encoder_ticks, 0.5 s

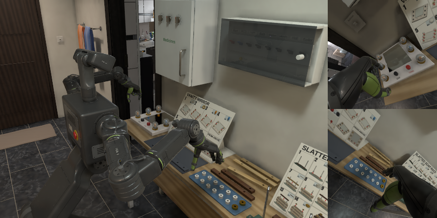R joints 92 112 -75 128 -91 68 -162, 320 -442 208, -1 0 -100, 100 -1 -1, 96, tips 15 -12 123, 21 106 124, 4 106 125, -13 107 122, -28 104 102. L joints 85 85 -72 117 73 -73 39, 444 390 202, 0 0 -100, -100 -9 0, 40, tips 15 -9 124, 15 -84 125, 6 -44 74, -10 -40 66, -21 -39 60. Torso joints 354. Base. Camera -329 -1118 831, 51 77 -38, 83 -56 0
3091,3319,1192,3501,1009,2827,210,96,15,-12,123,21,106,124,4,106,125,-13,107,122,-28,104,102,3017,3012,1232,3380,2877,1216,2493,40,15,-9,124,15,-84,125,6,-44,74,-10,-40,66,-21,-39,60,354,0,0,2048

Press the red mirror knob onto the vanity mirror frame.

done
